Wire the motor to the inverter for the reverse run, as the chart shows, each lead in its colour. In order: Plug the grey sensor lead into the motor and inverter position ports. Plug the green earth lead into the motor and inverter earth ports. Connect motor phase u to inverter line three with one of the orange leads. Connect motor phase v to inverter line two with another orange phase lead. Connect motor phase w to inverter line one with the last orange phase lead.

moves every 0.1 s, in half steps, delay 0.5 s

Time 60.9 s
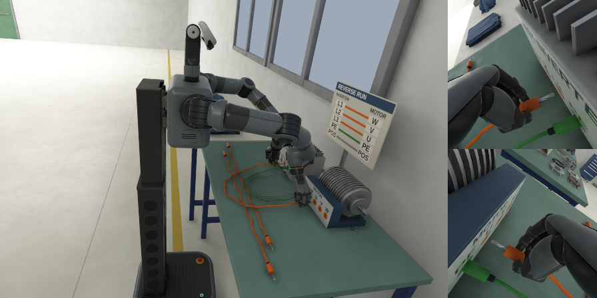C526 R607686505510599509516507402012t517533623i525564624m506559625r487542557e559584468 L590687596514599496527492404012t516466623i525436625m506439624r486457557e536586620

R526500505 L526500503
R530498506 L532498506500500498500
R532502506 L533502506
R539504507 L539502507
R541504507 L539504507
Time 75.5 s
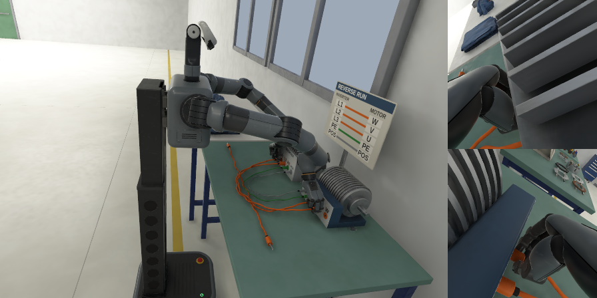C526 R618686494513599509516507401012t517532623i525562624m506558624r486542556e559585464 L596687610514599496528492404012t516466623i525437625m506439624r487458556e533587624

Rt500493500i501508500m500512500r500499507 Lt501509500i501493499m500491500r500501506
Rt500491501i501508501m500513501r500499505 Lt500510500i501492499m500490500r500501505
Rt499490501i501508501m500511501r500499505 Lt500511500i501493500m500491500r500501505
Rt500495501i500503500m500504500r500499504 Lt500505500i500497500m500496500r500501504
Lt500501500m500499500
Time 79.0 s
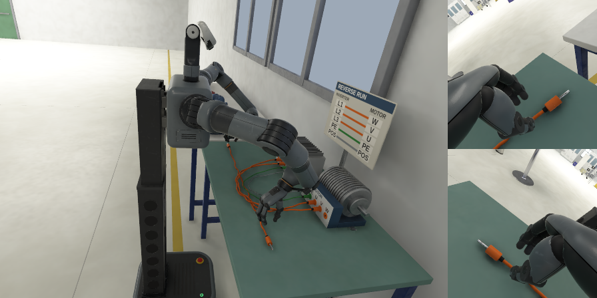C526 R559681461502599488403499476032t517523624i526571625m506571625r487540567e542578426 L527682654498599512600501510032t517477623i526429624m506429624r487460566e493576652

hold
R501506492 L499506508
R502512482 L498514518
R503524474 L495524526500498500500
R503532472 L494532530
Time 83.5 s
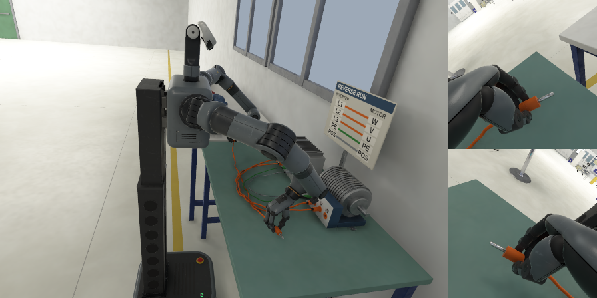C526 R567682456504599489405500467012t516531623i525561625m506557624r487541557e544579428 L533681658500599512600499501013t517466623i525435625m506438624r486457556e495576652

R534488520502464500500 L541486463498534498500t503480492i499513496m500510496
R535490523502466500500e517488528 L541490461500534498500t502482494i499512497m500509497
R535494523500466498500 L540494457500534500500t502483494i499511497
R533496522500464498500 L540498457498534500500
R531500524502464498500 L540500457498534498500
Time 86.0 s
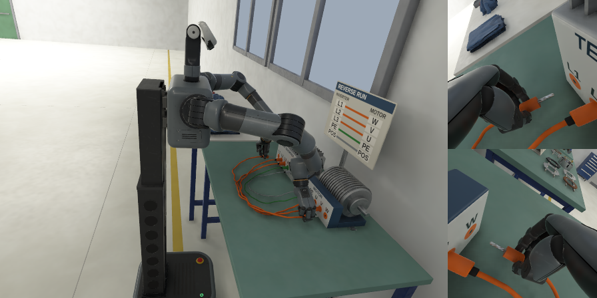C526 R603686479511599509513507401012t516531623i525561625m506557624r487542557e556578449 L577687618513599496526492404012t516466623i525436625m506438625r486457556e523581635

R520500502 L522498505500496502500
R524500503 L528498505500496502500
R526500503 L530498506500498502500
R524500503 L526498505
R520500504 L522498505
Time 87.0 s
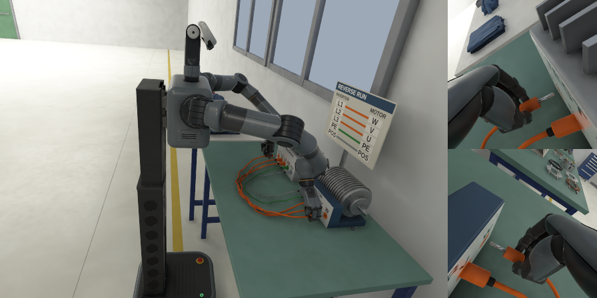C526 R611686480511599509513507401012t516531623i525561625m506557624r487542557e557581453 L586686620511599496529493405012t517467623i525436625m506439624r486457556e527583632

R526500503500500500500 L525500507t503480493i499512496m500509496
R532498506 L532500506t503478492i499513496m500510496
R535502506 L535502506t504475490i499514495m500512495
R539504507 L541502507t504473489i499516495m500513494
R541504509 L539504507
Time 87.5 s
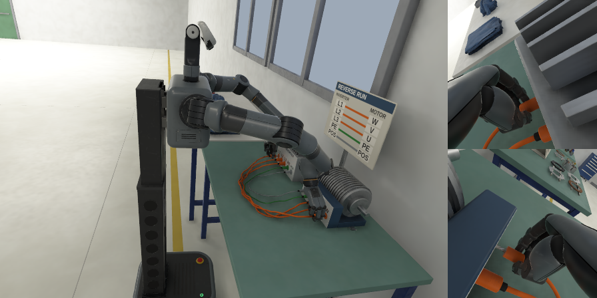C526 R616686481510599509513507401012t515531623i525561625m506557624r487542557e557583455 L590686621511599496529493405012t516466623i525437625m506439624r486457556e529585630

R532504506
R516502502 L516500502
R498500500 L500500498
R490500499 L492500497
hold
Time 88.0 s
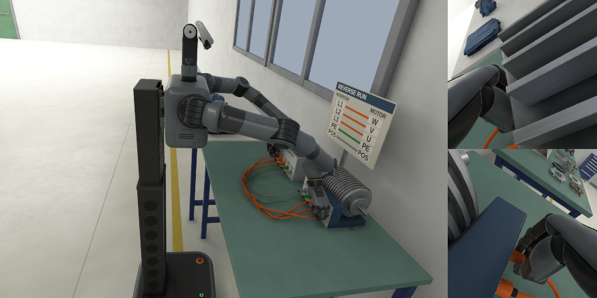C526 R620686482510599508513507401012t515531623i525561625m506557624r487542557e558586459 L594686621510599496530493405012t515466623i525437625m506439625r486457556e531588626

Rt504526491i499485495m500488494r500501500 L494498499
Rt504528489i499484494m500487493
R494500497
R494500497500500502500t503525491i499486495m500489495 Lt504476491i499514495m500511495r500500501
Rt502513496i500496498m500499498r500498504 Lt502489496i500506497m500503497r500502504
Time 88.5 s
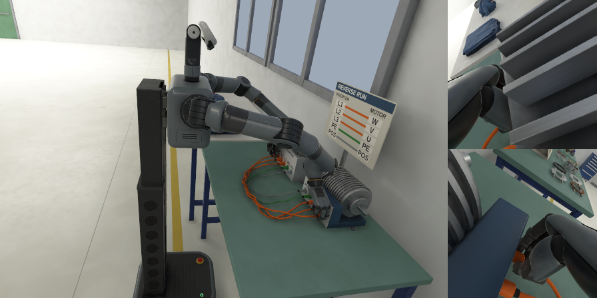C526 R620686482511599509513507401012t516531623i525561625m506557624r487542557e558584457 L594686621511599496529493405012t515466623i525437625m506439624r486457556e530586628

Rt501498500i501506500m500510500r500498507 Lt501505500i500496499m500494500r500503509
Rt501492500i501510500m500513500r500500507 Lt501511500i501493499m500491500r500501507
Rt500491500i501510499m500513500r500500506 Lt500512500i501493500m500490501r500500506
Rt500492500i501506499m500507500r500499504 Lt500509500m500494500r500500503
Rt500497500i500502500m500502500 Lt500503500i500498500m500498500
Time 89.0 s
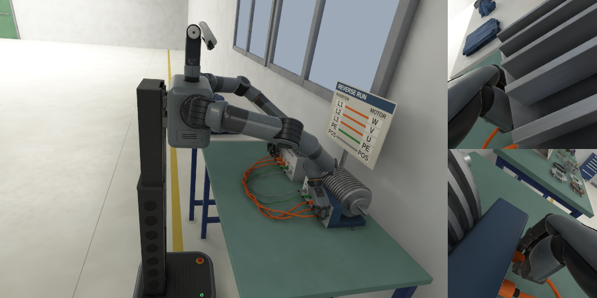C526 R620686482510599509513507401013t516530623i525561625m506557624r486543557e558584457 L594686621512599496529492405012t516467623i525436625m506439624r486457557e530586628

Rt500500501
R498490500t500501500 L498490500t500499500
R491472495i500499500 L490472501
R479450487 L477452505
R466434478 L461434509
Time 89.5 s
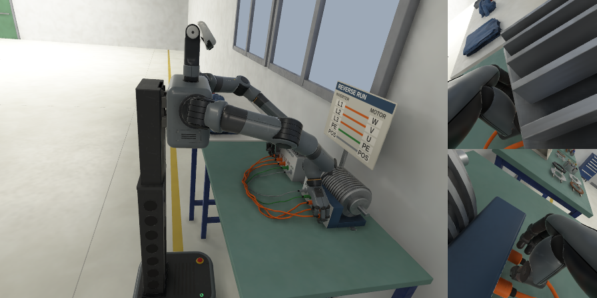C526 R619686481510599509513507401034t517522623i526572624m506571624r487540566e558584457 L593686621511599496529493405033t517478623i526429625m506429624r487459566e530586628

R456430468 L446430515
R449436459 L435436520
R443446453500500500500 L428448525
R440458448 L424460529
R445472453e462460451 L432472526
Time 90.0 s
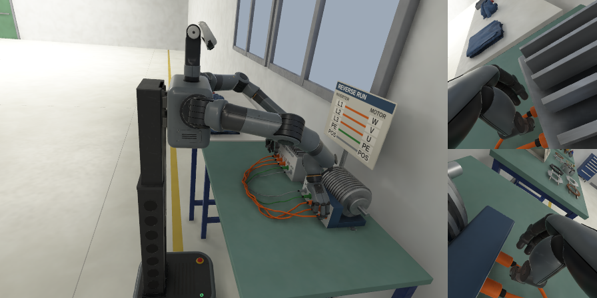C526 R615677479510599509513507401032t517523623i526571625m506571624r487540567e556576450 L589677622512599496529493405032t517478623i526429624m506429624r487460566e525579634

R460482465e472476466 L449482520
R478490479e482488480 L470492512
R493498491
hold
hold
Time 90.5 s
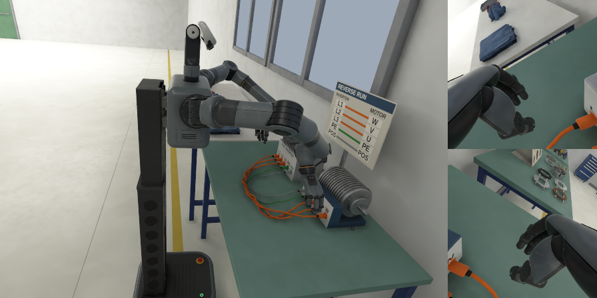C526 R599664467511599509513508401032t517523623i526571625m506571624r487540567e546562434 L570664629512599496529492405032t517478623i526429624m506429624r487460566e508568645

hold
hold
hold
hold
hold
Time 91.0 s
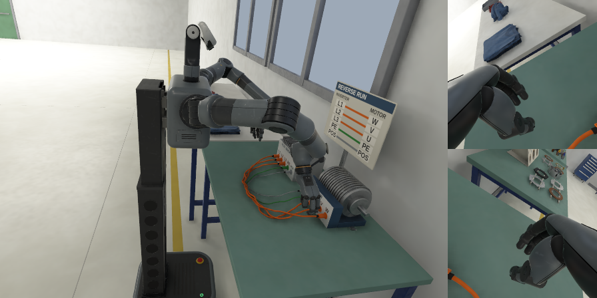C526 R597663464510599509513508401032t517523623i526571625m506571624r487540567e544561431 L566663631511599496529493405032t517478623i526429624m506429624r487460566e504566647

hold
hold
hold
hold
hold
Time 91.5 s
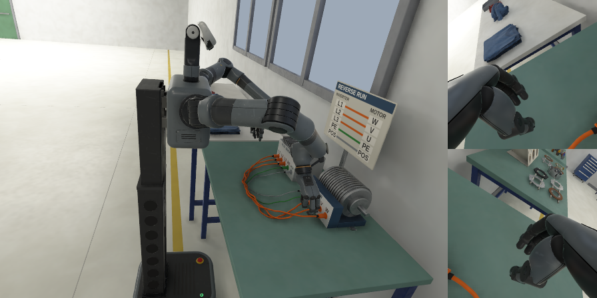C526 R597663464510599509513508401032t517523623i526571625m506571624r487540567e544561431 L566663631511599496529493405032t517478623i526429624m506429624r487460566e505566647

hold
hold
hold
hold
hold
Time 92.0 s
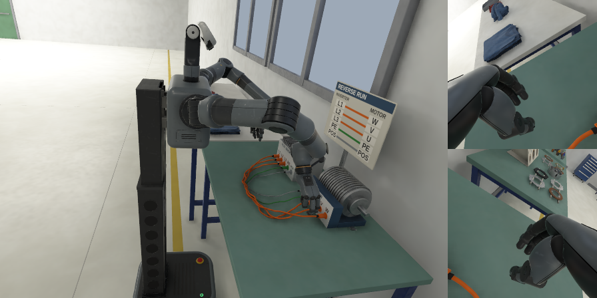C526 R596663464510599509513508401032t517523623i526571625m506571624r487540567e544561431 L566663631511599496529493405032t517478623i526429624m506429624r487460566e505566647

hold
hold
hold
hold
hold
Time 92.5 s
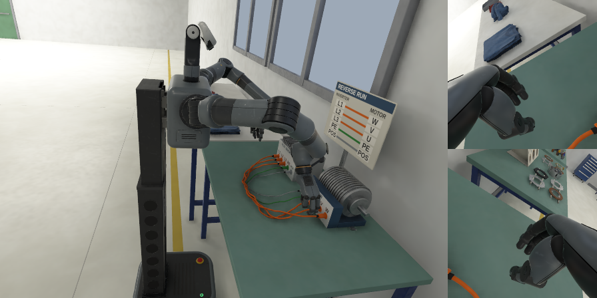C526 R597663464510599509513508401032t517523623i526571625m506571624r487540567e544561431 L566663631511599496529493405032t517478623i526429624m506429624r487460566e505566647

done
